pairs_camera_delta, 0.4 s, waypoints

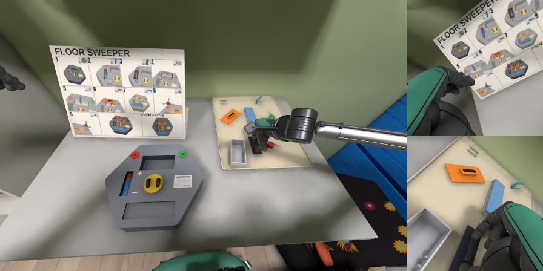R 188 24 546, -3 64 77, -3 -77 64, 23, tips 15 19 124, 15 71 126, 6 43 74, -10 40 66, -21 39 60. L -356 -55 254, -2 66 75, 13 75 -65, 96, tips 15 12 123, 21 -106 124, 4 -106 125, -13 -107 122, -28 -104 102. Base. Head -7 37. Camera 448, 2 -66 -75

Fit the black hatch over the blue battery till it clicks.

R: position x=+0 y=+1 z=+1 rotation rx=+0.2 ry=+0.1 rz=+0.0 grip=-19 thumb thumb_x=+1 thumb_y=+9 thumb_z=+0 index index_x=+1 index_y=-5 index_z=-1 middle middle_x=-1 middle_y=+0 middle_z=+0 ring ring_x=+0 ring_y=+0 ring_z=-1 little little_x=+0 little_y=+0 little_z=+0 | L: position x=+0 y=+0 z=+0 | base forward=+0 left=+0 turn_left=+0.0
